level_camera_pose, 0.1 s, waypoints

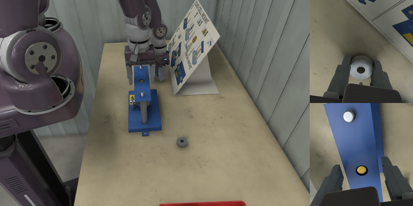R -56 465 646, 0 100 -1, 100 0 8, 66. L 6 592 852, 0 100 0, 56 0 -83, 35. Base. Camera 618, -1 67 75, 100 2 0
R486616411500600499600500508066 L502648463500600500556500417035 B500500500

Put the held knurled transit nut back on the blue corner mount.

R486616411499600500600501508076 L502648463500600500557500418025 B501500501
